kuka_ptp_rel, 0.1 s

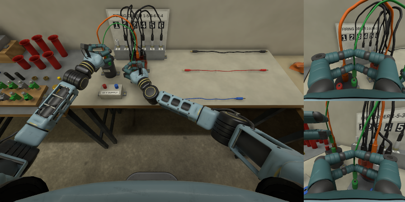R joints 45 7 -73 68 118 29 19, 640 109 117, 87 50 0, 50 -87 0, 0, tips 19 -5 109, 19 7 110, -19 6 110, -19 -5 110. L joints 23 37 -27 90 31 -6 101, 682 222 182, 94 -34 0, -34 -94 0, 0, tips 19 6 109, 19 -7 110, -19 -8 109, -19 8 109. Torso joints 735. Base. Head 0 57. Camera 124 1 571, 54 0 -84, 0 -100 0

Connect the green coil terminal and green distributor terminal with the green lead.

R: PTP_REL {A1 -0.19, A2 -0.11, A3 -0.03, A4 -0.33, A5 -0.73, A6 0.00, A7 0.63}
L: PTP_REL {A1 -0.08, A2 -0.11, A3 -0.09, A4 -0.24, A5 -0.03, A6 0.29, A7 -0.10}
